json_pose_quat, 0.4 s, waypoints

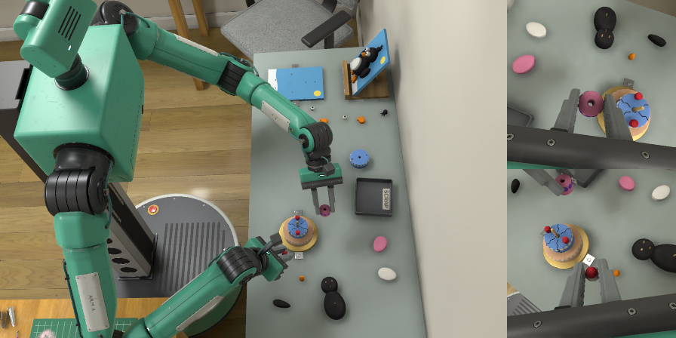R 512 -266 141, 50 43 -75, 66 -75 0, 17. L 622 -129 123, 9 -65 -75, -99 -14 0, 30. Base. Camera 597 -815 1521, -11 50 -86, 99 2 -11
{"right": {"position": [0.512, -0.266, 0.141], "rotation": [0.123, -0.876, -0.328, -0.332], "gripper": 0.017}, "left": {"position": [0.622, -0.129, 0.123], "rotation": [0.231, 0.707, -0.614, 0.265], "gripper": 0.030}, "base": [0.000, 0.000, 0.000]}

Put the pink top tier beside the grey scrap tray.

{"right": {"position": [0.512, -0.267, 0.141], "gripper": 0.000}, "left": {"position": [0.658, -0.119, 0.063], "rotation": [0.230, 0.707, -0.614, 0.266], "gripper": 0.028}}
